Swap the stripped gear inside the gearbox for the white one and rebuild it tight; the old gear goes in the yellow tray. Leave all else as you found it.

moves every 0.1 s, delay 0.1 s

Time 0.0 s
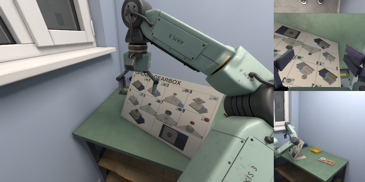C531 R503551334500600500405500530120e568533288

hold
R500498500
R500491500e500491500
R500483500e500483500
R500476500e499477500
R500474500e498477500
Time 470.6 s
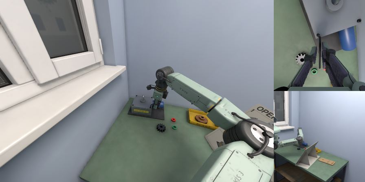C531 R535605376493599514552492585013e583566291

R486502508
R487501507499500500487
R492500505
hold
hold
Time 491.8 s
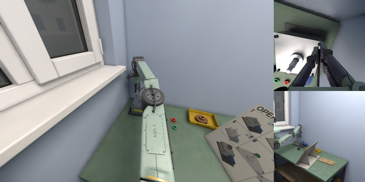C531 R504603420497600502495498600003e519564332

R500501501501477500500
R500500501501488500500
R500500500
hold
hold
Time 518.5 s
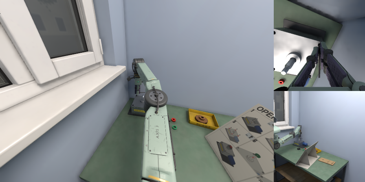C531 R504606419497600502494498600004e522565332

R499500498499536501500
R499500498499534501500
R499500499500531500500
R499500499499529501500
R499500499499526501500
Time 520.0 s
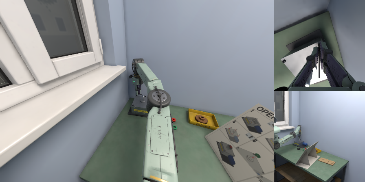C531 R504606418497600503562500578004e525565331

hold
hold
R500497500
R500495500500499500500
R500494500500497500500
R500495501500493500500
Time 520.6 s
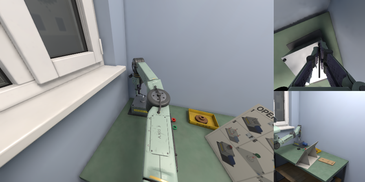C531 R504605418497600502561500579004e524564331

R500497501500483499500
R500498501501472499500
R500499502501461499500
R501499503501456499500
R500500502501457499500
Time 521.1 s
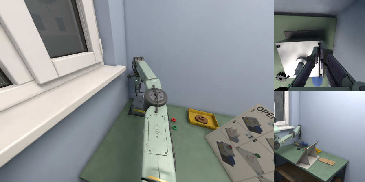C531 R504603419497600502527499596004e522564331

R500501502501461499500
R500501502501469499500
R500501501501478499500
R501501500501488500500
R501500500500496500500
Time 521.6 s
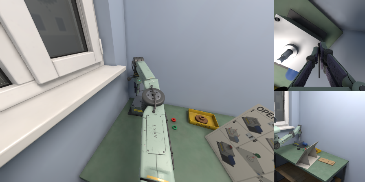C531 R504604420498600502466497594004e519564332

hold
hold
R500501500500500500500
R499503500
R499504500
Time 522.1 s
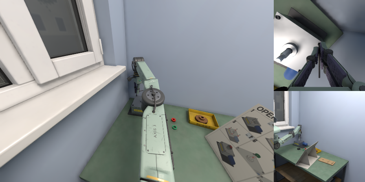C531 R504604420497600502462497593004e519564332

R499504500
R500503500
R500504500
hold
hold
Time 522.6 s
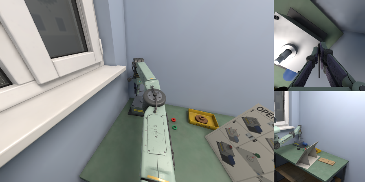C531 R504605420497600503462496593004e520565332

R500501500
R500499500
hold
R501499500
R501501500
R501502500
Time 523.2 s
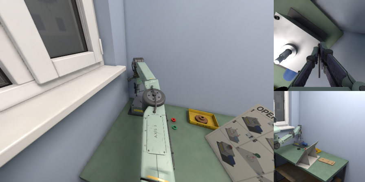C531 R504605420497600502462497593004e520564332

R500503500
R500503500
hold
hold
hold
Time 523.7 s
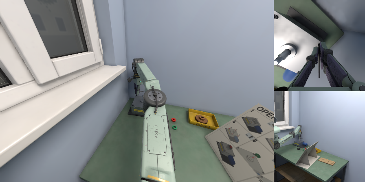C531 R504606420497600502462497593004e521565332

R500501499499517500500
R500500498499533500500
R500501498499540501500
R500501498499540501500
R500501498499539502500
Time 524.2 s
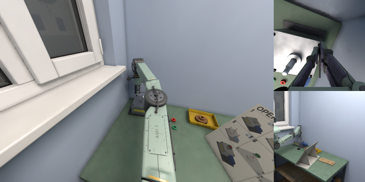C531 R504606419498600502504498600004e522565332

R499501498499538502500
R499501498500536502500
R499501498500534502500
R499501499500530502500
R499501499500524502500
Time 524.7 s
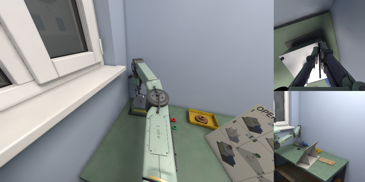C531 R504606418499600502556499583004e524565331

R500501499500516501500
hold
hold
R500501500501492501500
R501501500501482501500
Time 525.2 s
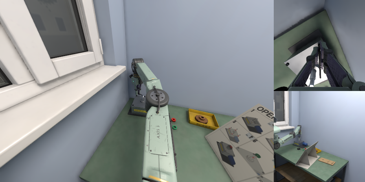C531 R503606418498600501571500571004e523564331

R501501500501485500500
R500500500500494500500
hold
R500500500499499500500
hold
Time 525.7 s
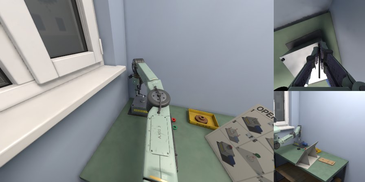C531 R504606418497600502558500581004e525565331

hold
R500498500
R500495500
R501492500500497500500
R504492499501493499500
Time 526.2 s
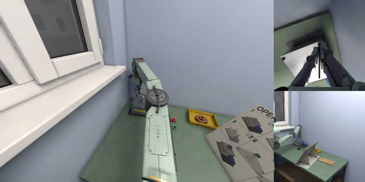C531 R504605418497600502557500582004e523564331

R515493497501484498500
R528493495501474497500
R542495492500468498500
R550497490500466498500
R549501490501467498500
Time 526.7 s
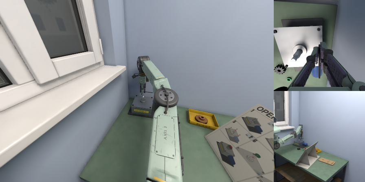C531 R517601416500600503521497598004e531562329

R544503491502470497500
R533506493501479498500
R523507496500489499500
R512505498500495500500
hold
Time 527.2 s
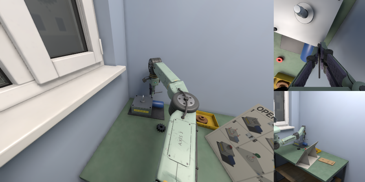C531 R534603412502600505483495598004e548563323

hold
hold
R500502500
R500503500
R500504501
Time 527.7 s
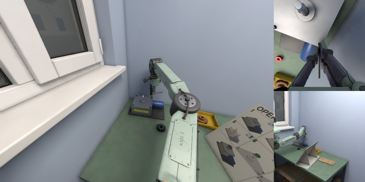C531 R535604412502600505482495598004e549563322

R500503501
R500504500
R500503500
hold
R499501500
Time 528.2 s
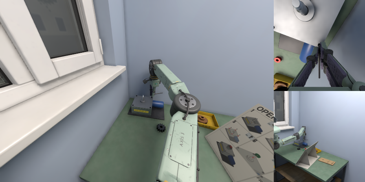C531 R535606412502600505482495598004e549564322

hold
hold
R500501499501519501500
R500501498501538502500
R499501498501545502500
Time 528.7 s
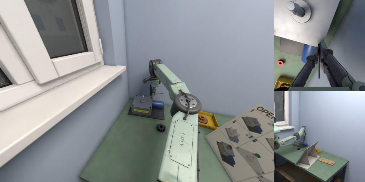C531 R535606412502600506499494600004e550564322

R499501498500543502500e501503499
R499501498501540502500
R499501498501537503500
R499501499501533502500
R499501499500526502500
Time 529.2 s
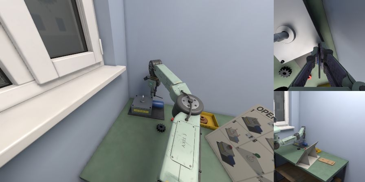C531 R535606411502600506565494576004e551565321

R499501499500516501500
hold
R499501500500502500500
hold
R500501500500500500500
R500501500500493500500
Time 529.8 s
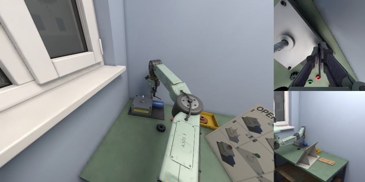C531 R535606411502600505578495562004e551564321

R500501500500486499500
R500501500500488499500
hold
hold
R500498500
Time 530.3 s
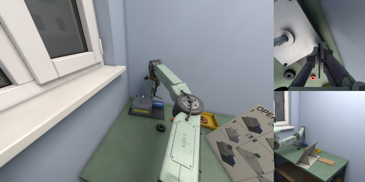C531 R535606411503600506569494573004e551564321

R500496500
R500494500500497500500
R500494500500492500500
R500496501499483499500
R500498502499473499500
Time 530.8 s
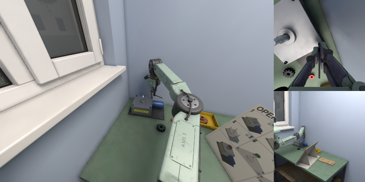C531 R535604411502600506565494576004e551564321

R501499502499462498500
R501499502499456497500
R501500502499456497500
R500500502499461498500
R501501502500470498500
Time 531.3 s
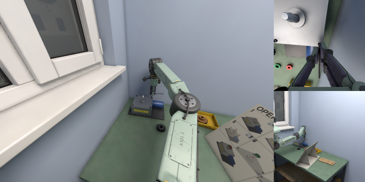C531 R535604412502600505504495600004e549564322

R500501501500478499500
R500501500500489499500
R500500500500496500500
hold
hold
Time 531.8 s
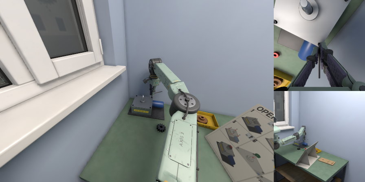C531 R535604412503600506471495596004e549564322

R500502500
R500503500
R501503500
R500503500
R500504500
